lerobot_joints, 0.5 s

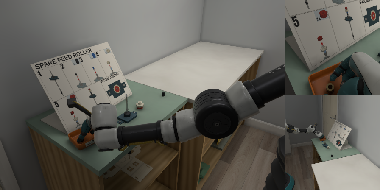R joints 48 -1 28 -48 -49 120, 711 -302 27, 55 7 -83, 12 -99 0, 16, tips 15 25 125, 15 69 125, 7 43 67, -10 40 59, -22 40 55. Torso joints 360. Base. Camera 376 288 524, 15 -88 -46, -99 -17 -1
{"j1.pos": 48.3, "j2.pos": -1.1, "j3.pos": 28.4, "j4.pos": -48.1, "j5.pos": -48.7, "j6.pos": 119.7, "grip.pos": 17, "thumb_x.pos": 15.3, "thumb_y.pos": 24.6, "thumb_z.pos": 124.7, "index_x.pos": 15.1, "index_y.pos": 68.6, "index_z.pos": 125.3, "middle_x.pos": 6.8, "middle_y.pos": 42.7, "middle_z.pos": 66.8, "ring_x.pos": -9.8, "ring_y.pos": 39.9, "ring_z.pos": 59.4, "little_x.pos": -21.7, "little_y.pos": 40.3, "little_z.pos": 54.7, "t1.pos": 360.3, "forward.pos": 0.0, "left.pos": 0.0, "turn_left.pos": 0.0}

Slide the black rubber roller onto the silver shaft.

{"j1.pos": 46.9, "j2.pos": -1.3, "j3.pos": 34.9, "j4.pos": -45.4, "j5.pos": -52.3, "j6.pos": 115.1, "grip.pos": 17, "thumb_x.pos": 15.3, "thumb_y.pos": 24.8, "thumb_z.pos": 124.7, "index_x.pos": 14.8, "index_y.pos": 69.4, "index_z.pos": 125.2, "middle_x.pos": 6.0, "middle_y.pos": 43.7, "middle_z.pos": 74.1, "ring_x.pos": -9.8, "ring_y.pos": 39.8, "ring_z.pos": 64.5, "little_x.pos": -20.7, "little_y.pos": 38.3, "little_z.pos": 57.7, "t1.pos": 360.3, "forward.pos": -0.1, "left.pos": 0.1, "turn_left.pos": 0.0}
